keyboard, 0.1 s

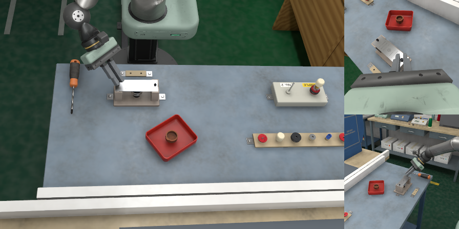R -67 974 712, 55 68 -48, -66 0 -75, 8. Base. Camera 1067, 9 85 52, 99 -10 0

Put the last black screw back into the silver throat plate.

> f1 x8
